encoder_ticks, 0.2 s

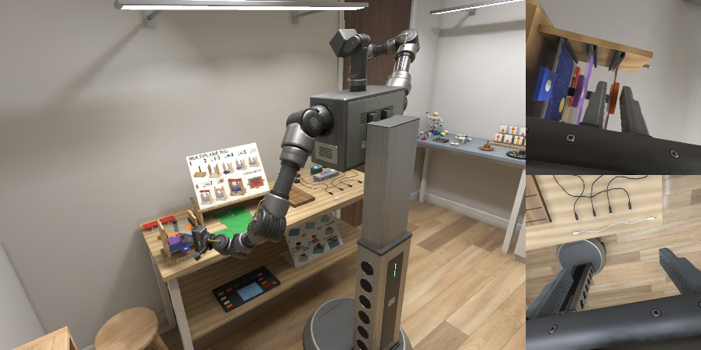R joints -19 133 23 109 -72 36 131, 427 -468 534, 0 0 -100, 0 -100 0, 110. L joints -16 37 -11 70 45 7 -36, 419 676 136, 85 52 1, -1 0 100, 18. Torso joints 916. Base. Camera -723 960 840, 78 -50 -37, -56 -82 -8
1826,3560,2310,3291,1226,2462,3543,110,1862,2475,1928,2847,2562,2130,1639,18,916,0,0,2048

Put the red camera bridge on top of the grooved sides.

1828,3558,2310,3293,1226,2461,3544,110,1810,2492,1942,2890,2575,2125,1649,18,916,0,0,2048
